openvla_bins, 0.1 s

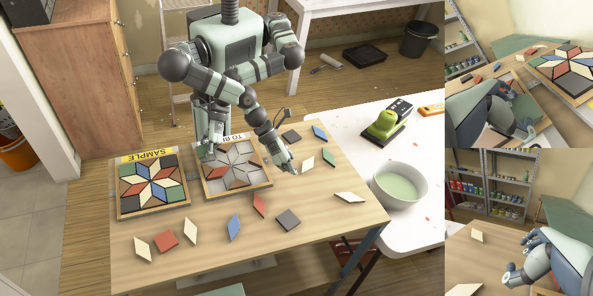R 229 55 989, 63 49 60, 7 74 -67, 27, tips 13 13 91, 13 67 91, 5 37 62, -8 34 55. L -68 6 1124, -49 67 56, -26 -72 65, 32, tips 13 -9 94, 13 -69 94, 5 -38 53, -8 -36 47. Base. Camera 874, -1 -68 -73

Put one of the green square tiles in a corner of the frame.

128 128 128 128 128 128 83 128 128 128 128 128 128 128 128 128 128 128 128 128 129 129 127 127 129 53 128 128 128 128 128 128 128 128 128 128 128 128 128 128 128
